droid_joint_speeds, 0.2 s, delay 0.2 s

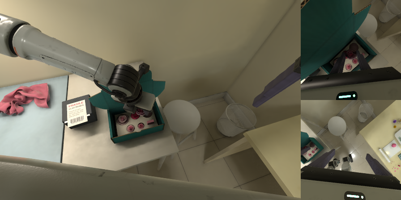R joints 99 68 -65 135 -71 111 -85, 312 -276 318, 13 -6 -99, -42 -91 0, 128. L joints 98 28 -118 119 -113 64 -94, 416 84 88, 27 -5 -96, -21 -98 -1, 45. Torso joints 387. Base. Head 7 55. Camera 141 9 565, 57 7 -82, 13 -99 0

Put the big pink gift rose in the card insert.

[0.00, -0.01, 0.00, 0.00, 0.00, 0.00, 0.01, 0.00, -0.07, -0.07, -0.01, -0.11, -0.03, -0.03, 0.00, 0.67, 0.000, 0.000, 0.000, 0.00, 0.00, 0.00]
